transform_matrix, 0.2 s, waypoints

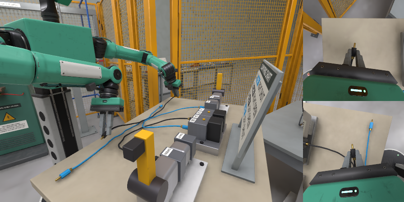R 503 -154 97, 16 -44 -88, -95 -32 -2, 14. L 542 478 74, 12 45 -88, 97 -26 -1, 14. Camera 884 -474 352, -48 83 -30, 87 49 -5
right matrix: 0.276 -0.947 0.164 0.503 -0.839 -0.321 -0.439 -0.154 0.468 -0.016 -0.883 0.097; gripper: 0.014
left matrix: 0.234 0.965 0.117 0.542 0.852 -0.261 0.454 0.478 0.469 -0.007 -0.883 0.074; gripper: 0.014

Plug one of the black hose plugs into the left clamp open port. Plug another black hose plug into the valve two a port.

right matrix: 0.393 -0.889 0.235 0.521 -0.792 -0.457 -0.405 -0.125 0.468 -0.027 -0.883 0.108; gripper: 0.000
left matrix: 0.372 0.909 0.189 0.552 0.802 -0.417 0.428 0.473 0.468 -0.007 -0.884 0.094; gripper: 0.000
